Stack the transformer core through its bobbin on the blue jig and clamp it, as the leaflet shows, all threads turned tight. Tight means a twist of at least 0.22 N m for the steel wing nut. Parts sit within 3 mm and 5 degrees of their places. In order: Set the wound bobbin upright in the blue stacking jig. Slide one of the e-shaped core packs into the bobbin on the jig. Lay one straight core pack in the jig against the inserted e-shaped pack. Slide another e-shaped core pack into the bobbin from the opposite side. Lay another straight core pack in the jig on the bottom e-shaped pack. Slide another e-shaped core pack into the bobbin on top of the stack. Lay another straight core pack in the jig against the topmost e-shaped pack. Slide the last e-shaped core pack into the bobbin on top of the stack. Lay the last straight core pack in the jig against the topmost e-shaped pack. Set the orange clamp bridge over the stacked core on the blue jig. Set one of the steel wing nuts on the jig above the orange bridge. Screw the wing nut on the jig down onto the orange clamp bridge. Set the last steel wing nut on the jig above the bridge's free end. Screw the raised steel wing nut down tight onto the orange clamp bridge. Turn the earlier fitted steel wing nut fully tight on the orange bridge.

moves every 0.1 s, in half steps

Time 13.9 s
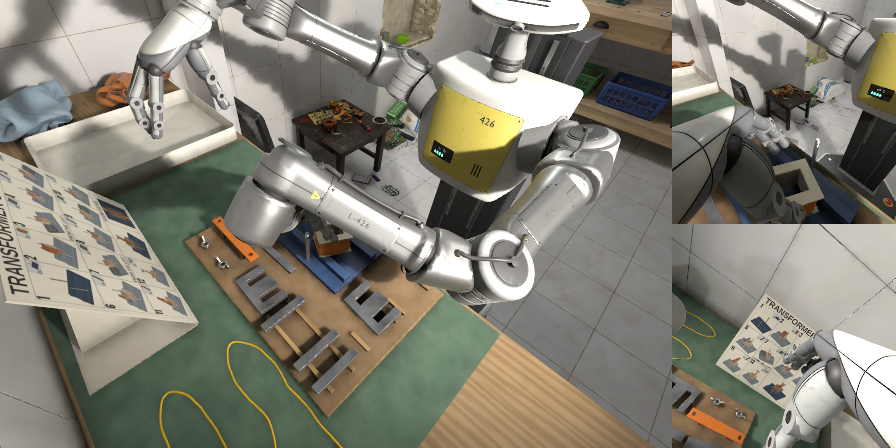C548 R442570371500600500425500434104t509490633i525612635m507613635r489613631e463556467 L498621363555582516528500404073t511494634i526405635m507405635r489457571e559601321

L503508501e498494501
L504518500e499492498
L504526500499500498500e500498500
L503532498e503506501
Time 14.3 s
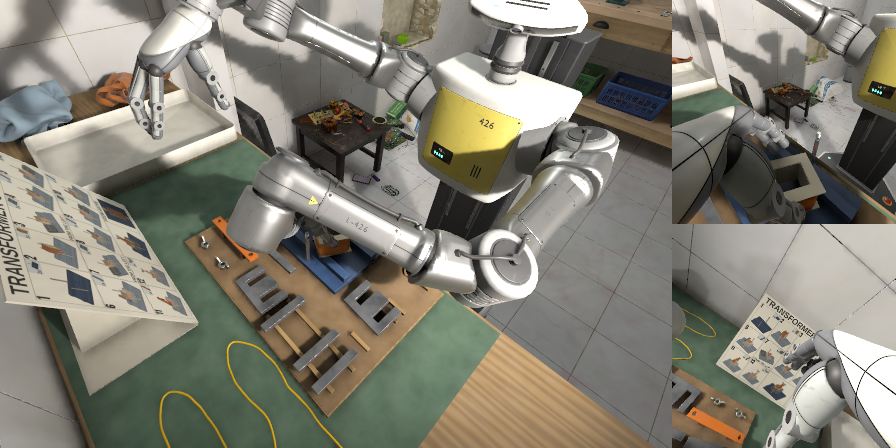C548 R442570371500600500425500434104t509490633i525612635m507613635r489613631e463557466 L498625363556582516528500404073t511494634i526405635m507405635r489457571e559600321

L503530501
L504530500
L504522500
L503514501
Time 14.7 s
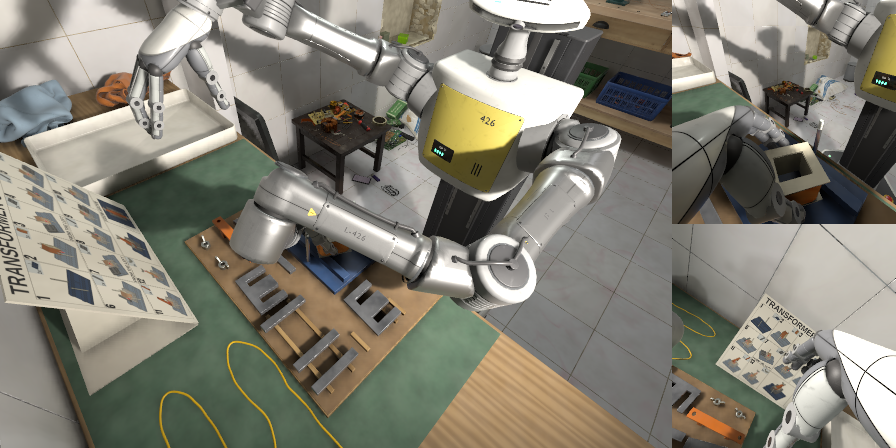C548 R442570371500600500425500434104t509490633i525612635m507613635r489613631e463556467 L498631363556582516528500404073t511494634i526405635m507405635r489457571e560603320

L503506501
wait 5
L504498500
hold
hold
hold
L504500500t500497500i500503500m500503500
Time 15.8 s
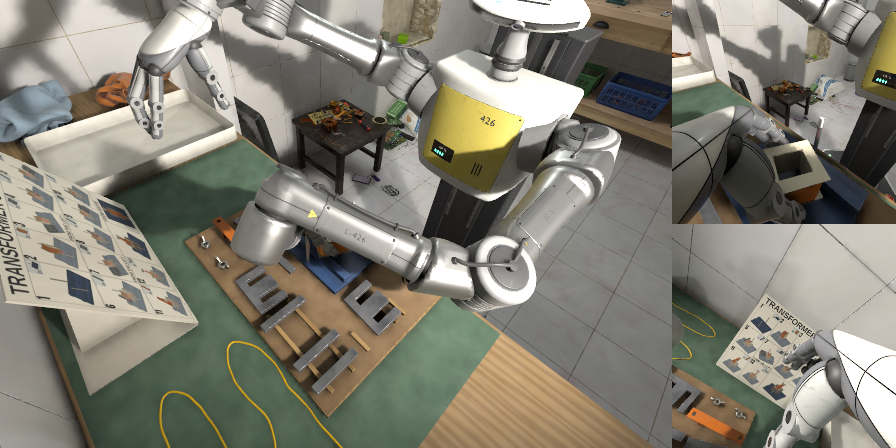C548 R442570371500600500425500434104t509490633i525612635m507613635r489613631e463556467 L498632363555582516528499404073t511494634i526405635m507405635r489457571e560604320

Lt501495500i500505500m500505500
L503500501i500505500m500505500
Lt501496500i500505500m500505500
Lt501496500i500505500m500505500
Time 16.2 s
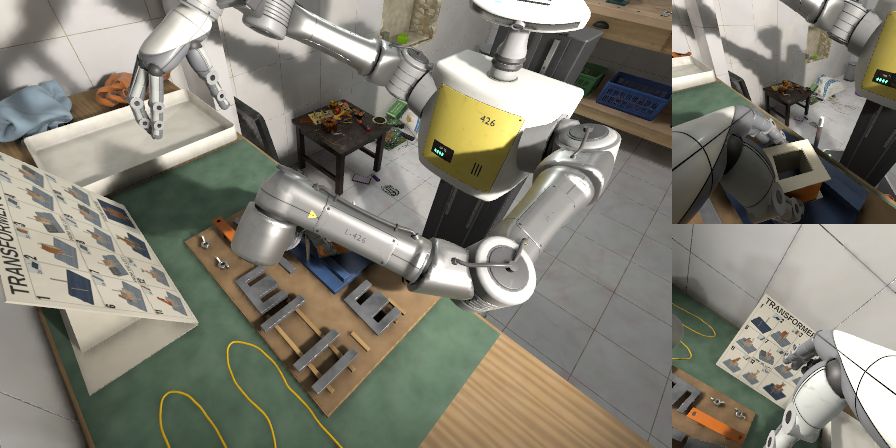C548 R442570371500600500425500434104t509490633i525612635m507613635r489613631e463556467 L498632363555582516528500404062t512489634i526410635m507410635r489457571e560604320

Lt501496500i500505500m500505500
Li500502500m500501500
Lt501486499i499506500m500505499r500499498
Lt501476497i499511499m500510498r500500497
Lt502474496i499513499m500512498r500500497
Lt502473495i499515498m500514497r500500497
